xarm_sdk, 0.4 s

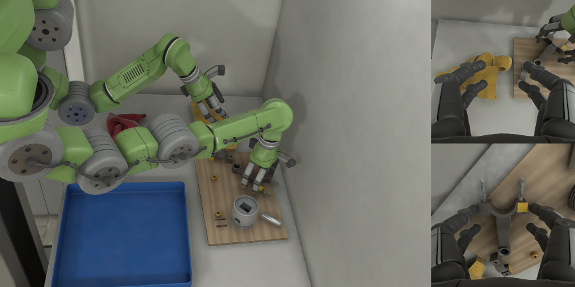R 632 37 35, 0 0 -100, -68 -73 0, 78, tips 18 -46 147, 18 48 147, -18 48 147, -18 -48 147. L 519 205 160, 57 0 -82, 0 -100 0, 57, tips 18 38 147, 18 -35 146, -18 -35 146, -18 35 146. Base. Camera 275 -760 1011, 18 69 -71, 98 -15 10
right.set_servo_cartesian([631.9, 37.1, 35.1, 180.0, -0.1, -42.8])
right.set_gripper_position(524)
right.move_thumb(18.4, -45.5, 147.2)
right.move_index(18.4, 48.2, 147.0)
right.move_middle(-18.4, 48.2, 147.0)
right.move_ring(-18.4, -48.3, 147.0)
left.set_servo_cartesian([518.6, 205.3, 160.0, 179.9, -34.5, 0.1])
left.set_gripper_position(385)
left.move_thumb(18.4, 38.3, 146.7)
left.move_index(18.4, -34.8, 146.3)
left.move_middle(-18.4, -34.8, 146.3)
left.move_ring(-18.4, 34.8, 146.3)
base.move(0.0, 0.0, 0.0)

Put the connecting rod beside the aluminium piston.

right.set_servo_cartesian([632.7, 36.9, 30.3, 180.1, -0.2, -42.8])
right.set_gripper_position(481)
right.move_thumb(18.4, -44.9, 147.1)
right.move_index(18.4, 42.2, 147.0)
right.move_middle(-18.4, 42.2, 147.0)
right.move_ring(-18.4, -42.3, 147.0)
left.set_servo_cartesian([518.4, 205.4, 160.0, 179.9, -34.5, 0.1])
left.set_gripper_position(214)
left.move_thumb(18.4, 24.2, 146.7)
left.move_index(18.4, -23.8, 146.3)
left.move_middle(-18.4, -23.8, 146.3)
left.move_ring(-18.4, 23.8, 146.3)
base.move(-0.2, 0.1, 0.0)
